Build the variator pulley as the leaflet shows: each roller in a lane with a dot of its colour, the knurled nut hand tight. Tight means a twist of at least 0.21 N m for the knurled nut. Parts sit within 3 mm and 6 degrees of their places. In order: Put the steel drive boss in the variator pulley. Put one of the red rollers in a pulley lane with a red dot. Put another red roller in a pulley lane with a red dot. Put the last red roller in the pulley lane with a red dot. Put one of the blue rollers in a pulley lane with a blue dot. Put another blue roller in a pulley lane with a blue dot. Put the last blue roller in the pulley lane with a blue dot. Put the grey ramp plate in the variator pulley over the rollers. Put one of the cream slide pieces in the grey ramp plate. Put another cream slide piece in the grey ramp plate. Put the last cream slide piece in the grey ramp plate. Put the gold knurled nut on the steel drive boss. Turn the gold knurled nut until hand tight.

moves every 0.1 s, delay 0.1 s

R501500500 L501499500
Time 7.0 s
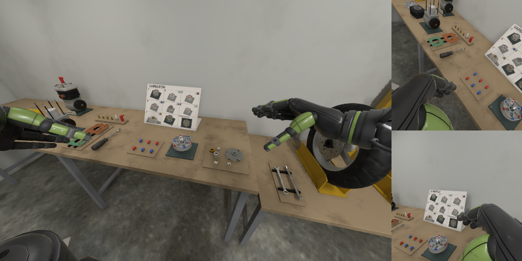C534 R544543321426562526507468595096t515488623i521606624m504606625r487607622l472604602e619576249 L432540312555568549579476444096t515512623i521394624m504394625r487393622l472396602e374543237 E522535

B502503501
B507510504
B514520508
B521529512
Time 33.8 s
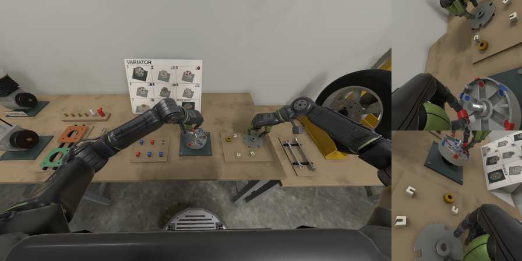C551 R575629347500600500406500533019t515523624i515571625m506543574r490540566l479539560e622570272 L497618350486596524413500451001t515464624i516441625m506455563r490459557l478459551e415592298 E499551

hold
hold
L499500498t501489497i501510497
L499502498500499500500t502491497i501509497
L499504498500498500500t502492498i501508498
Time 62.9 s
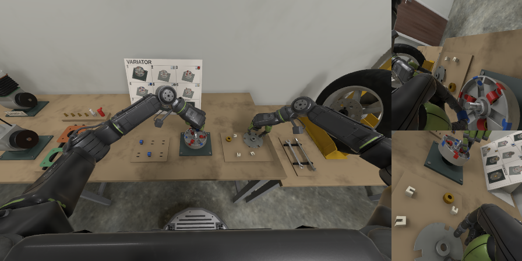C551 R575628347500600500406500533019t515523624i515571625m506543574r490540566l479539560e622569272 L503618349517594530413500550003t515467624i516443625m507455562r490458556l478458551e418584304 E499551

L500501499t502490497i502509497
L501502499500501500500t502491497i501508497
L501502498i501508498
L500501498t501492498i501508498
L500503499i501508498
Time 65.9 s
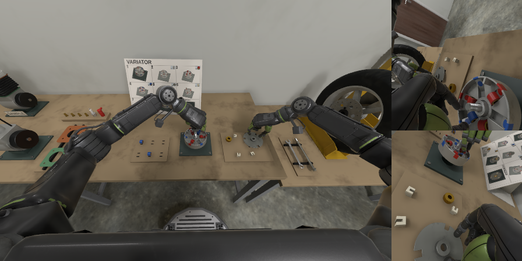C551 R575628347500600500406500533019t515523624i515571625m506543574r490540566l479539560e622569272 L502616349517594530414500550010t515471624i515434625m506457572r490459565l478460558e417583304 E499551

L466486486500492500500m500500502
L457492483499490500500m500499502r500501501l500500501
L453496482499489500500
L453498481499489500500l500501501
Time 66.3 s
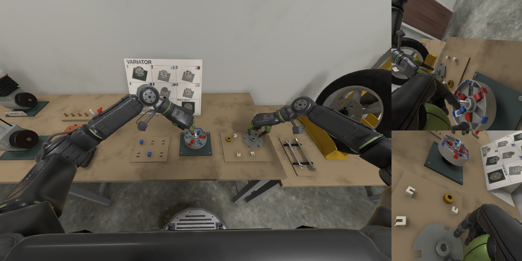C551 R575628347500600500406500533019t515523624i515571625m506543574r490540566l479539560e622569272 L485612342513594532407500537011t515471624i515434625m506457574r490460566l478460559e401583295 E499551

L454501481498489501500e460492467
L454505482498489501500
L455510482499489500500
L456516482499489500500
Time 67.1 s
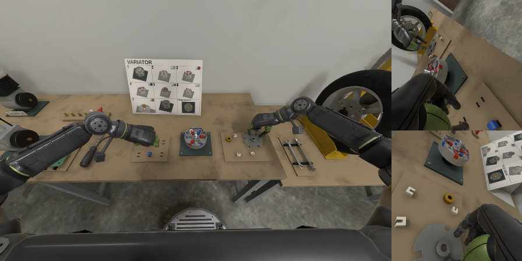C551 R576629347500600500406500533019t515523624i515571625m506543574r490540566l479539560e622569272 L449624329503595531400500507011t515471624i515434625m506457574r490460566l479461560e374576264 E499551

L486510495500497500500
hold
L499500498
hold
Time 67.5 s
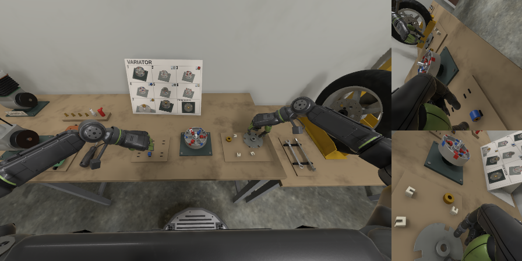C551 R576629347500600500406500533019t515523624i515571625m506543574r490540566l479539560e622569272 L445627328502595531400501505011t515471624i515434625m506457574r490460566l479461560e372574260 E499551

hold
L500507499500498501500t500504500i500497500
L499515498500497501500
L499517498500498500500
L500515499
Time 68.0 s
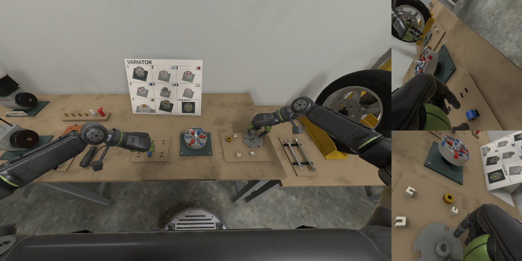C551 R576629347500600500406500533019t515523624i515571625m506543574r490540566l479539560e622569272 L445631328500595531400500502015t515475624i515432625m506457574r490460566l479461560e373576260 E499551

L500509499
hold
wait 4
L501498500
hold
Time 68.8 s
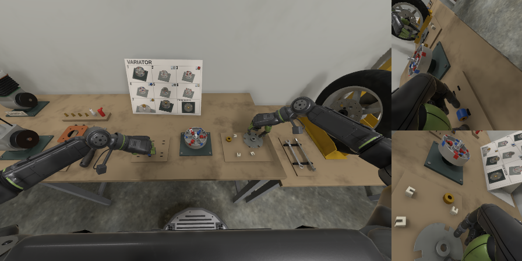C551 R576629347500600500406500533019t515523624i515571625m506543574r490540566l479539560e622569272 L445635328500595531400500502016t515475624i515431625m506457574r490460566l479461560e373577260 E499551

L500499499
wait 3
L500499498
hold
hold
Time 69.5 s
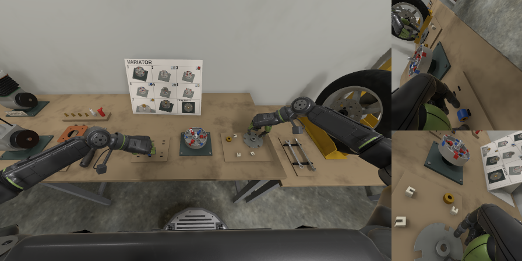C551 R576629347500600500406500533019t515523624i515571625m506543574r490540566l479539560e622569272 L445634327500595531400500502016t515475624i515431625m506457574r490460566l479461560e373577260 E499551

hold
Lt500496500i500503500
hold
Lt500496500
Lt500497500i500503500
Lt500497500i500503500
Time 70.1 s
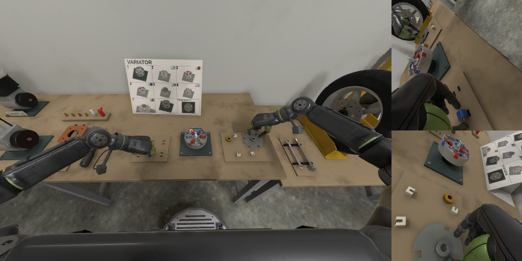C551 R576629347500600500406500533019t515523624i515571625m506543574r490540566l479539560e622569272 L445635327500595531400500502011t515471624i515434625m506457574r490460566l479461560e373577260 E499551

Lt500497500i500503500
Lt499497500i500503500
Lt499497500i500503500
Lt500497500i500503500
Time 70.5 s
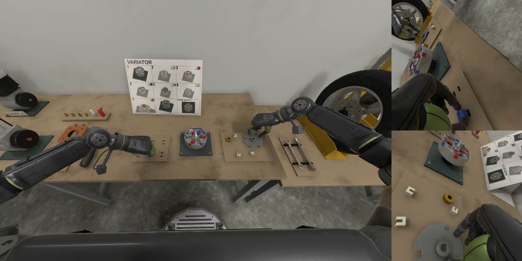C551 R576629347500600500406500533019t515523624i515571625m506543574r490540566l479539560e622569272 L445635327500595531400500502006t515468624i516437625m506457574r490460566l479461560e373577260 E499551

Lt500502500i500504500
Li500504500
Lt500498499i500502499
Lt501490498i501506498m500500498r500500498l500499498
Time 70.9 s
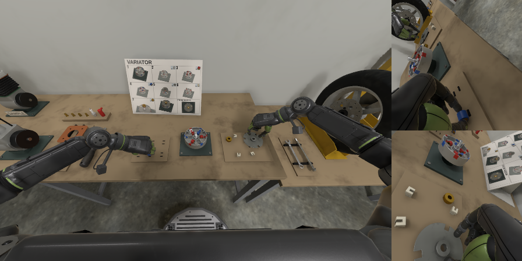C551 R576629347500600500406500533019t515523624i515571625m506543574r490540566l479539560e622569272 L445634327500595531400500502005t515469624i516441625m506457574r490460566l479461560e373577260 E499551

Lt502485496i502510496m500500497r500500497l501500497
Lt501487496i502512496m500500497l501499497
Li502513495m500500497r500500497l501499497
L500494499m500500497r500500497
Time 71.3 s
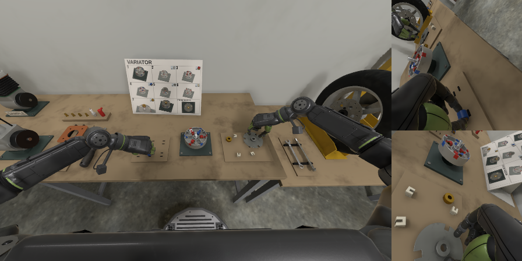C551 R576629347500600500406500533019t515523624i515571625m506543574r490540566l479539560e622569272 L445635327500595531400500502001t515465624i516441625m506456571r490460563l479460557e373577260 E499551

L500484499m500500497l500500498
L505474501499495500500i502512496m500500497r500500497l500500498
L514469504497486500500
L523467508496479499500m500500497r500500497l500499498
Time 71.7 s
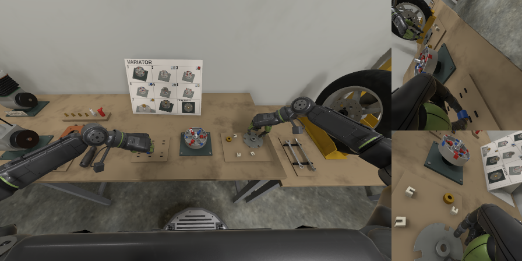C551 R576629347500600500406500533019t515523624i515571625m506543574r490540566l479539560e622569272 L447627328499595530400500496001t515465624i516442625m507456568r491460560l479460554e373575261 E499551

L528467511496475499500
L530472511495472499500
L531479511495471498500m500500497r499499499l500499499
L531485511496471497500
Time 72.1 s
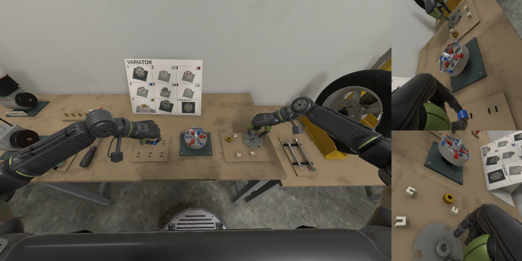C551 R576629347500600500406500533019t515523624i515571625m506543574r490540566l479539560e622569272 L459614332490597521409500458001t515465624i516442625m507456565r491460558l479459552e381581274 E499551

L530488511496471497500
L530492511497471497500m500499499r500499499l500500499
L530496511497471497500
L529499511497471497500
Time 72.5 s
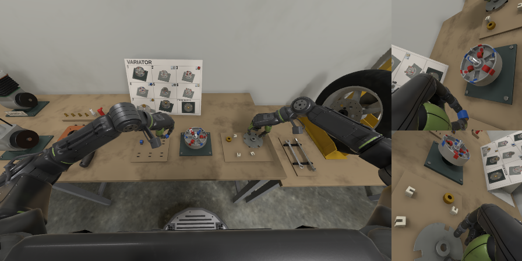C551 R576629347500600500406500533019t515523624i515571625m506543574r490540566l479539560e622569272 L472610337488599510436500423002t515465624i516442625m507455563r490459557l478458551e398588289 E499551

L529500511498471496500r500498499e544510527
L529501510498471496500
L529501510499471496500
L524504509500475496500
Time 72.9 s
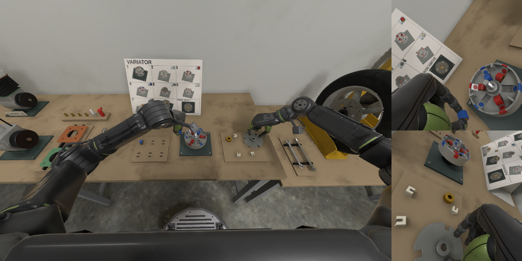C551 R576629347500600500406500533019t515523624i515571625m506543574r490540566l479539560e622569272 L486610342491600502476500403002t515465624i516442625m507455562r490457556l478458551e418592299 E499551

L517509506500482497500
L510514503499489498500
L503517501
L500513499
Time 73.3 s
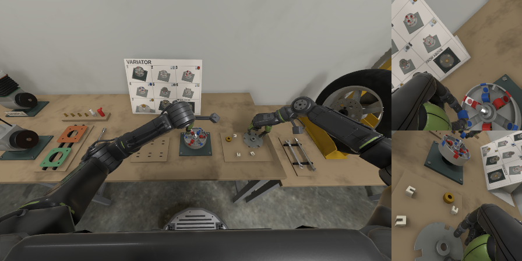C551 R575629347500600500406500533019t515523624i515571625m506543574r490540566l479539560e622569272 L492614344495600499499499400002t515465624i516442625m507455562r490457556l478458551e426595300 E499551

hold
L499500499
hold
hold
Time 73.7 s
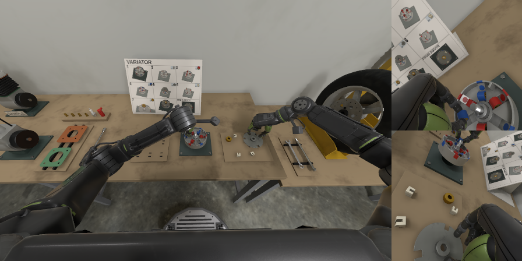C551 R575628347500600500406500533019t515523624i515571625m506543574r490540566l479539560e622569272 L493618344495600499500499400002t515465624i516442625m507455562r490457556l478458551e426597299 E499551

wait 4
L499501498t501490497i501509497
L499503498500499500500t501491498i501508498
L500504498500498500500t501493498i501506498
L500504499
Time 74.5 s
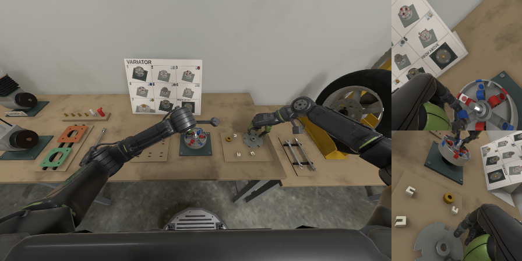C551 R575629347500600500406500533019t515523624i515571625m506543574r490540566l479539560e622569272 L493619344495600499501499400002t515465624i516441625m507455562r490457556l478458551e426597298 E499551

L499504499t501494499i501506498
L499504499
L499504499t501495499m500500501
L499505499r500500501l500500501
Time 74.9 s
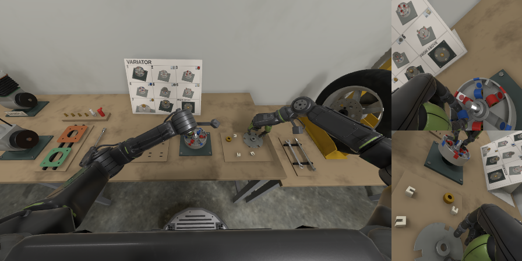C551 R575629347500600500406500533019t515523624i515571625m506543574r490540566l479539560e622569272 L493621344495600499501499400003t515466624i516441625m507455563r490457556l478458551e426598297 E499551

L499504499
hold
Lm500500501
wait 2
Rt500499501i500501501
Rt500492502i499509502
Rt500481502i499521502
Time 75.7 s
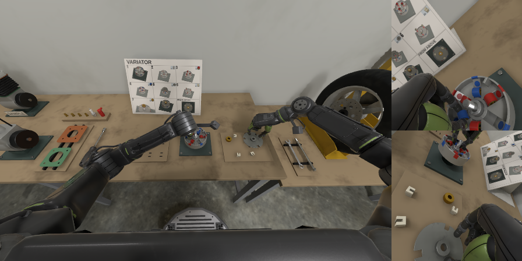C551 R575629347500600500406500533021t515522624i515572626m506543574r490540566l479539560e622569272 L493623344495600499501499400003t515466624i516441625m507455564r490457557l478458552e426599297 E499551

Rt500472500i500527499
Rt500473497i501524496
hold
hold
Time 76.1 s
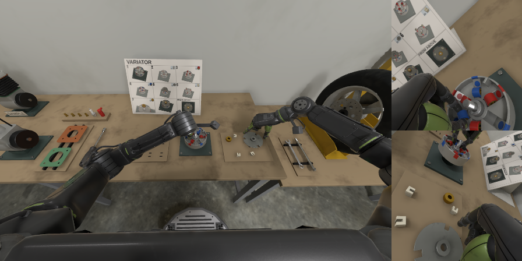C551 R575629347500600500406500533065t515493624i515601625m506543574r490540566l479539560e622569272 L493623344495600499501499400003t515466624i516441625m507455564r490457557l478458552e426599297 E499551

hold
hold
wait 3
Rt500504501i499498501 Lt500495498i501505498
Rt500516501i499488501 Lt500498499i500502499
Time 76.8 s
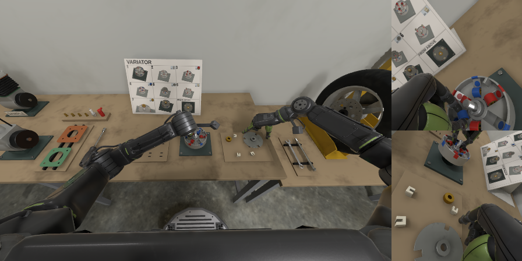C551 R575629347500600500406500533070t515488623i515602625m506543574r490540566l479539560e622569272 L493623344495600499501499400003t515466624i516441625m507455564r490457557l478458552e426599297 E499551

Rt500516499i500488500 Lt500501500i500499500
Rt500513496i500489496 Lt500503500i499497500
Rt500510490i500491488 Lt500504500i499496500
Rt501511485i501489483
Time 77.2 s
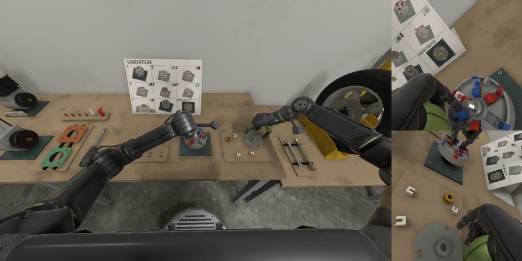C551 R575629347500600500406500533044t515506621i515587623m506543574r490540566l479539560e622569272 L493623344495600499501499400006t515468624i516439625m507455564r490457557l478458552e426599297 E499551

Rt501510487i501490487 Li500497500
Rt500503497i500500499
Rt500503498i500498500m500500499r500500499l500500499 Li500498500
Rt500502498i500498498m500501500r499500500l500500499 Li500498501
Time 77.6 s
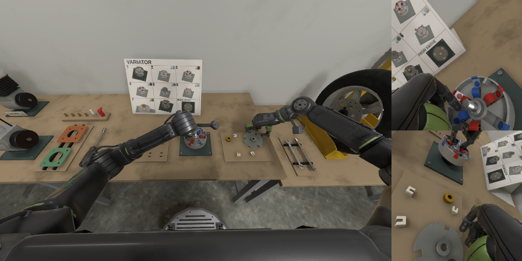C551 R575629347500600500406500533029t516516609i516577610m506543574r490540566l479539560e622569272 L493623344495600499501499400009t515470624i516437625m507455564r490457557l478458552e426599297 E499551

Ri501497496m499500500r499500500l500501500
Rt500502498i500498498m500500501r500500501l500500501
Ri500499499
Ri500499500 L499496499i499499500
L499492498
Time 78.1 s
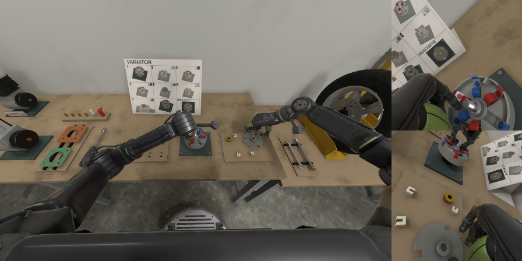C551 R575629347500600500406500533025t516519606i516575607m506544575r490540566l479539560e622569272 L493623344495600499501499400010t515470624i516435625m507455564r490457557l478458552e426599297 E499551

L499484499i499500500
L498478500500501500500
L489479499500508501500t501501500m500500501r500500501l500500501e488487506
L477484499501517503500t500501500m500500502r500500503l501502504
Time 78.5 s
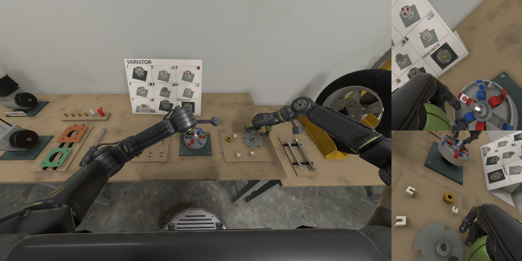C551 R575629347500600500406500533024t516520606i516575608m506544575r490540566l479539560e622569272 L492617344495600499501499400010t515470624i515435625m507455564r490457557l478458552e426597299 E499551

L467490499501524504500m500503505r500502506l500501503
L462494498501528504500m500501504r500501504l501502505
L460496498502530504500r499500503l501501504
L460497498503530504500m499500502r500502503
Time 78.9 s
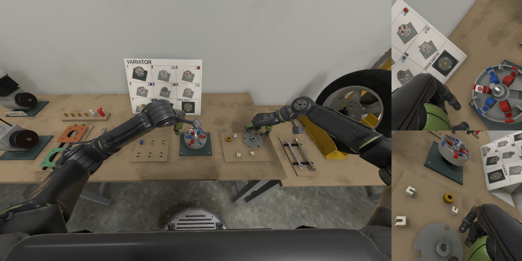C551 R575628347500600500406500533024t516520606i516575608m506544575r490540566l479539560e622569272 L477612344489599504462500407010t515471624i515435625m507457568r490458562l478460556e403589293 E499551

L460498498503530504500m499500502r500502503l500500502
L460500498503530503500r500501503
L460504498504530503500m500500502l500500501
L459508498505530503500m500500502
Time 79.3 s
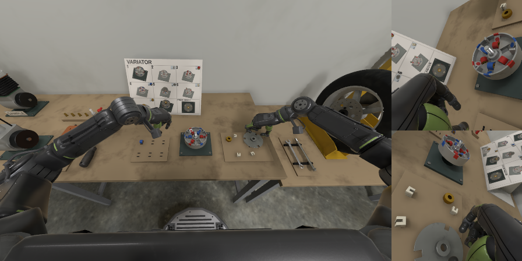C551 R576628347500600500406500533024t516520606i516575608m506544575r490540566l479539560e622569272 L462612344487598513429500430010t515471624i515435625m506457570r490460565l478461559e389583283 E499551

L459512498505530502500m500500502
L459516499505530501500m500500502
L461520499505529501500m500500502
L464523499505527501500
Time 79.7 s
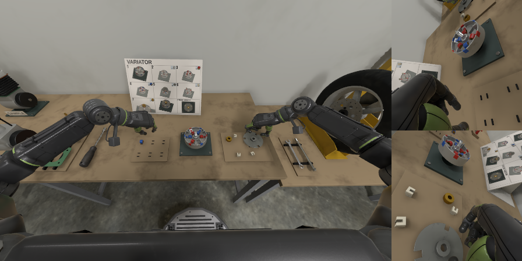C551 R576628347500600500406500533024t516520606i516575608m506544575r490540566l479539560e622569272 L442618345493596526404500474010t515471624i515435625m506457572r490460566l478461559e376576268 E499551

L472520499504521501500m500499502
L480514498503515501500m500499501
L489507498502509500500
hold
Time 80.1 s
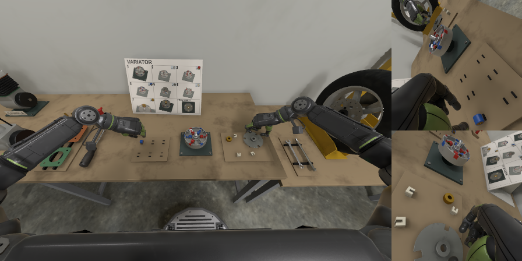C551 R576628347500600500406500533024t516520606i516575608m506544575r490540566l479539560e622569272 L431626345501595532400500502010t515471624i515435625m506457574r490460566l478461559e375576266 E499551

hold
hold
hold
hold
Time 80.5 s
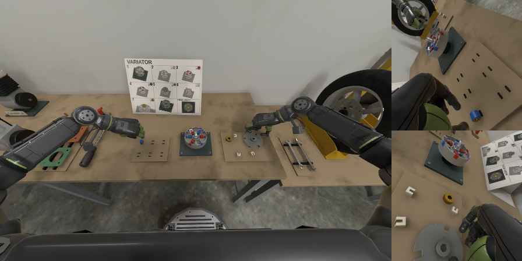C551 R576628347500600500406500533024t516520606i516575608m506544575r490540566l479539560e622569272 L431626345501595532400500503010t515471624i515435625m506457574r490460566l478461559e375577266 E499551

L501500500
hold
L501499499
hold
hold
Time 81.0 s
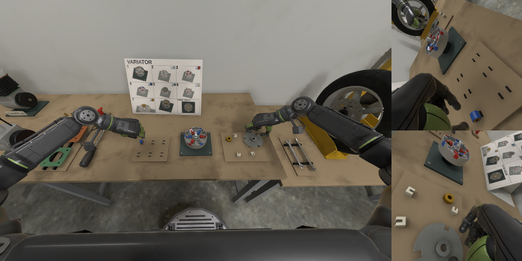C551 R576628347500600500406500533024t516520606i516575608m506544575r490540566l479539560e622569272 L432626345501595532400500503010t515471624i515435625m506457574r490460566l478461559e375577266 E499551

L499508499t500504500i500496500
L499516499500498501500
L499517499
L500515498
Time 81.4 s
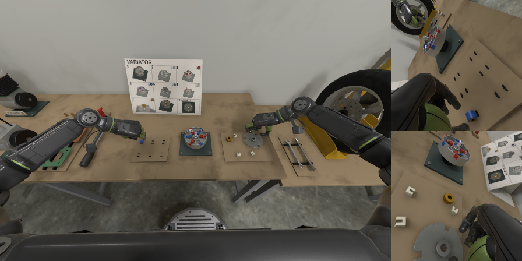C551 R576628347500600500406500533024t516520606i516575608m506544575r490540566l479539560e622569272 L431631345500595532400500501015t515475624i515432625m506456574r490460566l478461559e376579266 E499551

L500509498
L500502499
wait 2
Lt500496500i500505500
hold
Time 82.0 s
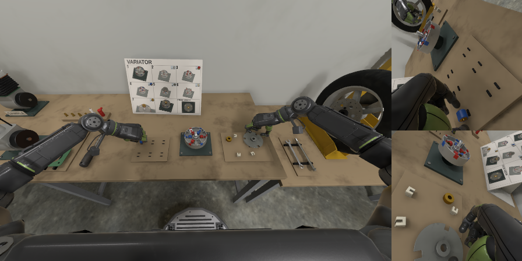C551 R576628347500600500406500533024t516520606i516575608m506544575r490540566l479539560e622569272 L431634345500595532400500501016t515475624i515431625m506456574r490460566l478461559e376580266 E499551

Lt500496500i500505500
Lt500497500i500505500
Lt500497500i500505500
Lt500497500i501506500
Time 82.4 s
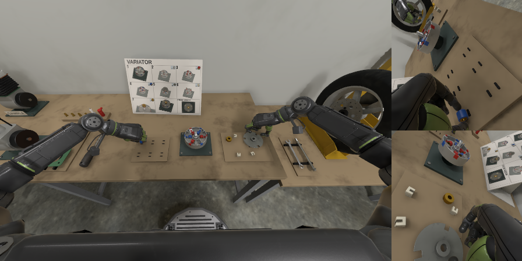C551 R576628347500600500406500533024t516520606i516575608m506544575r490540566l479539560e622569272 L431634345500595532400500501008t515470624i515438626m506457574r490460566l478461559e376580266 E499551

Lt500497500i501506500
Lt500497500i501506500
Lt500499500i500503499
Lt501493498i501508497m500500499r500500499l500500499
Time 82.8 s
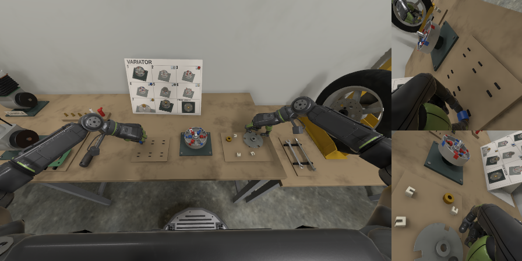C551 R576628347500600500406500533024t516520606i516575608m506544575r490540566l479539560e622569272 L431634345500595532400500501004t515469624i516442626m506457574r490460566l478461559e376580266 E499551

L499498499t501488496i502512495m500500497r500500497l501500497e499496501
L500489499t501486496i502513495
L502479499t501485496i502514495m500500497r500500497
L512473498498498499500m500500497r500500497l501500498
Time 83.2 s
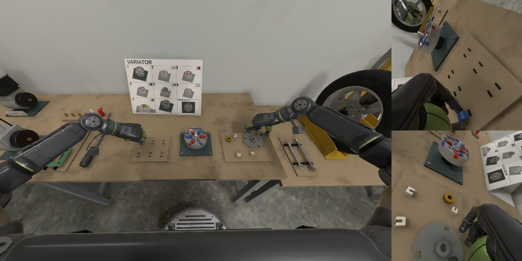C551 R576629347500600500406500533024t516520606i516575608m506544575r490540566l479539560e622569272 L432632345500595533400500501002t515468624i516444625m506456572r490460563l479461557e376577266 E499551

L523469498496495499500m500500497l501500498
L532469498495493500500m500500497r500500497l500500498
L538470497494492500500m500500497r500500497l500500498
L542474497494492499500
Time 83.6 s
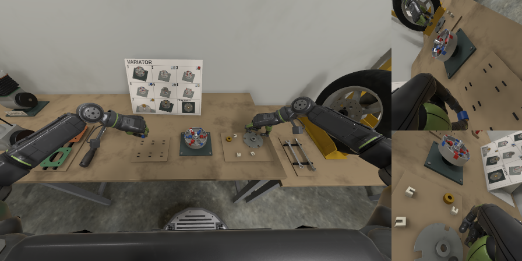C551 R576629347500600500406500533024t516520606i516575608m506544575r490540566l479539560e622569272 L440620344499596528400500495002t515467624i516443626m506456568r490460561l479461555e377576270 E499551

L544479496493491499500m500500497r500499497l500499498
L546484496493490499500
L547488496493490498500
L547492497493490498500m500499498r500499499l500499499
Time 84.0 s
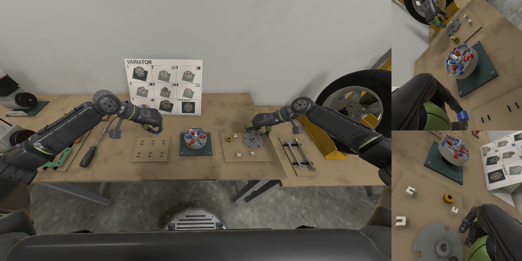C551 R576629347500600500406500533024t516520606i516575608m506544575r490540566l479539560e622569272 L460611342496598517402500481002t515467624i516443626m507456565r490459557l479460552e384578281 E499551

L548496496493490498500
L548499496493489497500
L547501496493489497500t502486495m500500499r499499499l500499499
L548501496494490497500e533506522
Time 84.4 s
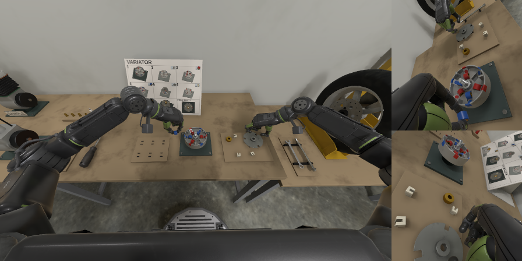C551 R576629347500600500406500533024t516520606i516575608m506544575r490540566l479539560e622569272 L484610340498600504407500463003t515467624i516443626m507455563r490459557l478459551e401582295 E499551

L545502496494490497500
L534507497495492497500
L522512498497495497500
L509515498
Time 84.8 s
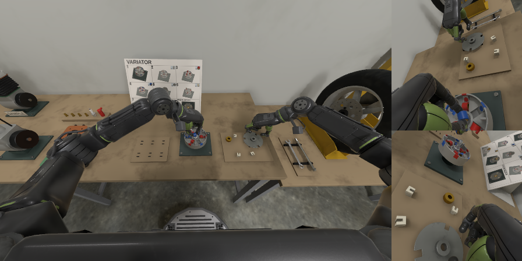C551 R575629347500600500406500533024t516520606i516575608m506544575r490540566l479539560e622569272 L501613338502600496412499452003t515467624i516443626m507455563r490458556l478458551e412586301 E499551

L502514498
L499509499
hold
L499500499500499500500
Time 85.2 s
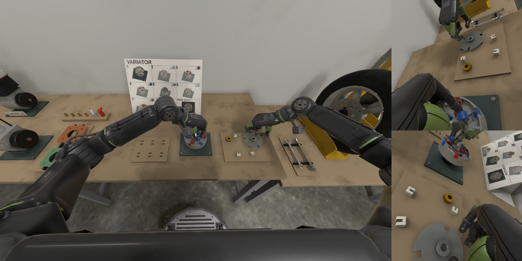C551 R575628347500600500406500533024t516520606i516575608m506544575r490540566l479539560e622569272 L503618338503600496413500451003t515467624i516443626m507455563r490458556l478458551e413588300 E499551

L499499499
hold
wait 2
L498499499
hold
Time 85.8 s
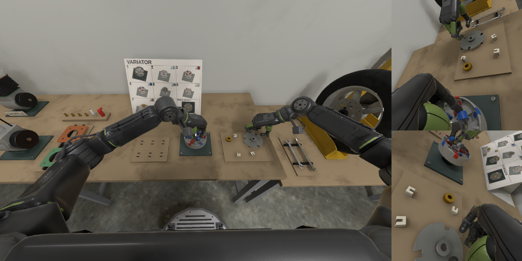C551 R575629347500600500406500533024t516520606i516575608m506544575r490540566l479539560e622569272 L503618338503600495413500450003t515467624i516443626m507455563r490458556l478458551e413588299 E499551

L498499499
hold
hold
hold
